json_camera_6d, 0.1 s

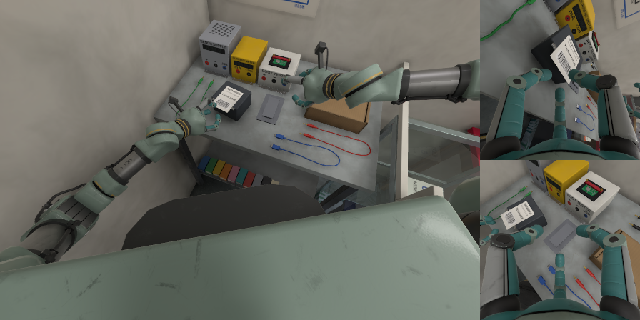R 172 -236 627, -37 -35 86, 89 14 44, 60, tips 0 -39 147, 33 18 147, -33 19 147. L -99 -174 719, 48 -49 73, 22 -73 -64, 31, tips 0 24 146, 21 -12 147, -20 -12 146. Base. Head -10 62. Camera 649, 0 -46 -89
{"right": {"position": [0.172, -0.236, 0.627], "rotation": [0.271, -0.928, -0.257, 0.887, 0.137, 0.441], "gripper": 0.060, "thumb": [0.000, -0.039, 0.147], "index": [0.033, 0.018, 0.147], "middle": [-0.033, 0.019, 0.147]}, "left": {"position": [-0.099, -0.174, 0.719], "rotation": [-0.847, -0.471, 0.245, 0.223, -0.734, -0.642], "gripper": 0.031, "thumb": [0.000, 0.024, 0.146], "index": [0.021, -0.012, 0.147], "middle": [-0.020, -0.012, 0.146]}, "base": [0.000, 0.000, 0.000], "head": [-0.168, 1.089]}

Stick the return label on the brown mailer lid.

{"right": {"position": [0.173, -0.236, 0.627], "rotation": [0.271, -0.928, -0.256, 0.887, 0.137, 0.441], "gripper": 0.060, "thumb": [0.000, -0.039, 0.147], "index": [0.033, 0.019, 0.147], "middle": [-0.033, 0.019, 0.146]}, "left": {"position": [-0.086, -0.185, 0.740], "rotation": [-0.847, -0.472, 0.243, 0.225, -0.733, -0.642], "gripper": 0.032, "thumb": [0.000, 0.024, 0.147], "index": [0.020, -0.012, 0.147], "middle": [-0.020, -0.012, 0.146]}, "base": [0.000, 0.000, 0.000], "head": [-0.168, 1.089]}
